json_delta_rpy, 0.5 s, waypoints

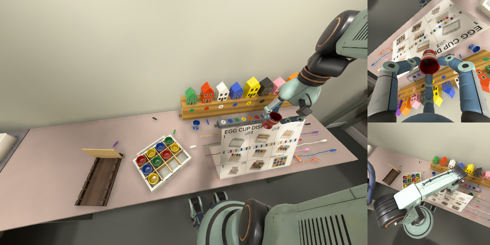R 267 -188 340, 0 -2 -100, 90 44 -1, 39, tips 0 -27 146, 25 14 146, -23 14 146. Base. Camera 47 197 685, 59 -11 -80, -18 -98 0

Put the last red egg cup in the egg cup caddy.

{"arm": {"position": {"x": -32.5, "y": 188.3, "z": -62.2}, "rotation": {"roll": 0.4, "pitch": 0.0, "yaw": -8.2}, "grip": 0.17, "thumb": {"thumb_x": 0.0, "thumb_y": 16.3, "thumb_z": -6.4}, "index": {"index_x": -17.8, "index_y": -10.5, "index_z": -8.1}, "middle": {"middle_x": 18.0, "middle_y": -14.0, "middle_z": -9.0}}, "base": {"forward": 0.0, "left": 0.2, "turn_left": 0.0}}
